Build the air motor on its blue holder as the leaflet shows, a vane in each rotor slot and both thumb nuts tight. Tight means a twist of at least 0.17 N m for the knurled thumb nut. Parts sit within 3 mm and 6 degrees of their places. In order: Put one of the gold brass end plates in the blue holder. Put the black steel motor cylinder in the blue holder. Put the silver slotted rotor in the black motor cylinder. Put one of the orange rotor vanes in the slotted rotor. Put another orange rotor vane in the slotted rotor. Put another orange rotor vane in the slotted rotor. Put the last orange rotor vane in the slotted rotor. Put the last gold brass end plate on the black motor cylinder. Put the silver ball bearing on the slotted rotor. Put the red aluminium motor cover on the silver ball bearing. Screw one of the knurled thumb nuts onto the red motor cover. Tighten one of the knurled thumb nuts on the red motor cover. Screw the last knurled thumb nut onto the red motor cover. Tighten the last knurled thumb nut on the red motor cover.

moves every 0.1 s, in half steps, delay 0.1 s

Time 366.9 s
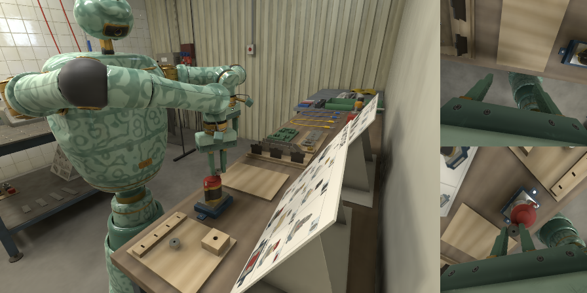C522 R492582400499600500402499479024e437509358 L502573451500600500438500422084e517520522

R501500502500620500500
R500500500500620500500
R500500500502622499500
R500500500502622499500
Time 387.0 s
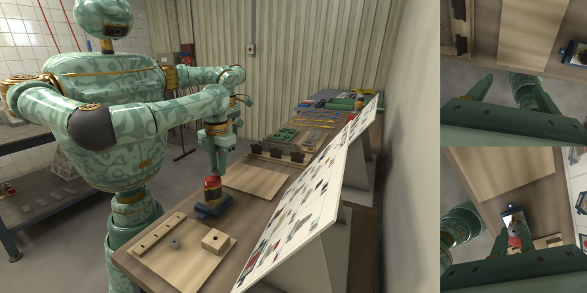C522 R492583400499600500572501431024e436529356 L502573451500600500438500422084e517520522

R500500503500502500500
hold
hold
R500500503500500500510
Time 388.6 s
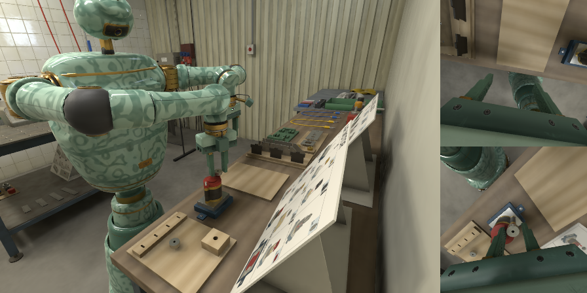C522 R492583400499600499583501556034e436520356 L502573451500600500438500422084e517520522

R500498500500380500500
R500500500500380500500
R500500500502380499500
R498498501502380499500
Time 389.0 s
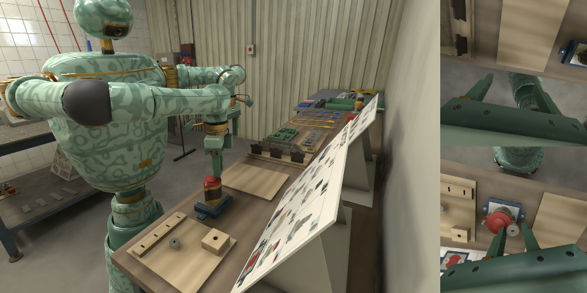C522 R492583400499600499496501600034e437515357 L502573451500600500438500422084e517520522

R498498501500382500500
R498500501500382500500
R500498500500380500500
R499498498502380499500
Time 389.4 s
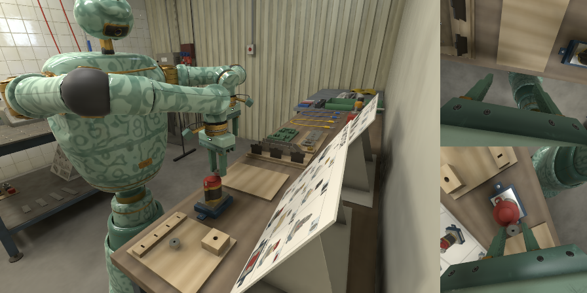C522 R492583400499600499427500569034e437512357 L502573451500600500438500422084e517520522

R499498498502382499500
R498500501500382500500
R498500501500380500500
R498498501500380500500
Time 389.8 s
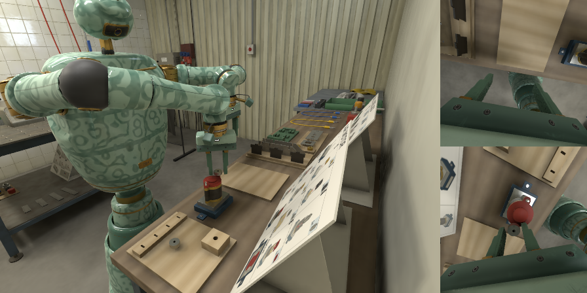C522 R492583400499600500401499486034e437509358 L502573451500600500438500422084e517520522

R500498500500380500500
R500500500500380500500
R498498501500380500500
R498498501500388500467
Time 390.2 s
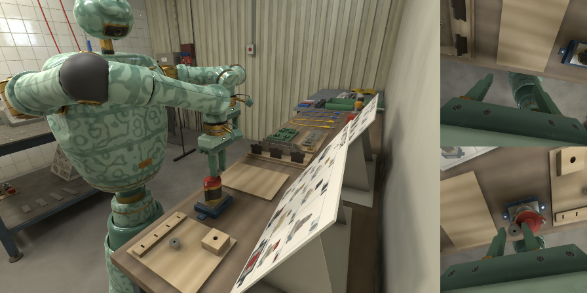C522 R492583400499600500449500414034e437506359 L502573451500600500438500422084e517520522

R498500501500430500500
hold
hold
R500500503500508500500
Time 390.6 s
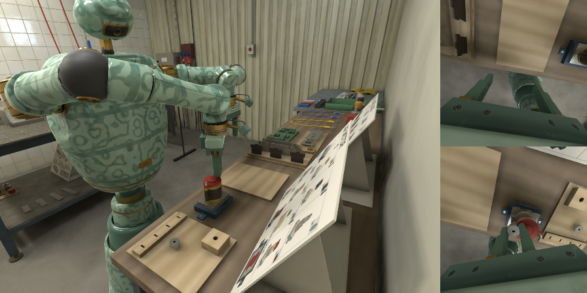C522 R492583400499600500489500401023e437505360 L502573451500600500438500422084e517520522

R500500503500548500500e500510497
R501500504500594500500
R501500504500614500500
R501500504500618500500
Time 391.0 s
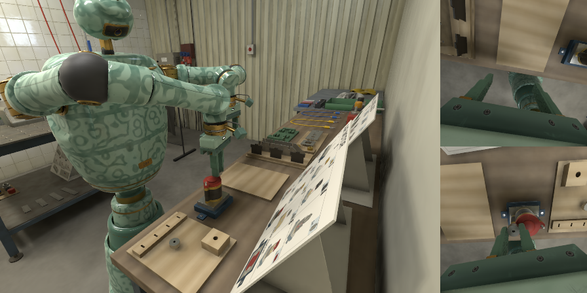C522 R492583400499600500447499415023e437506359 L502573451500600500438500422084e517520522

R501500504500620500500
R501500504500618500500
R501500504500618500500
R501500504500620500500
